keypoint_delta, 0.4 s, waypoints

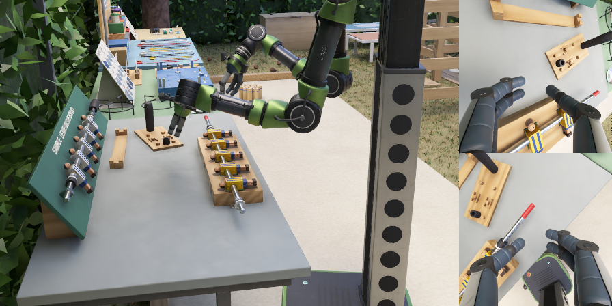R -25 529 2102, -35 93 12, 58 12 80, 33, tips 0 -26 145, 12 24 147, -12 25 146. L -194 565 1793, -33 82 46, 18 -43 89, 33, tips 0 25 145, 12 -25 146, -12 -25 147. Base. Camera 1514, -1 35 94, 100 3 0

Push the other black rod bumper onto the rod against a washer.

R500500500497500497503501504t500501500i500500500m500500500 L470513660480530444453485443t500500500i500500500m500501500 B500500500
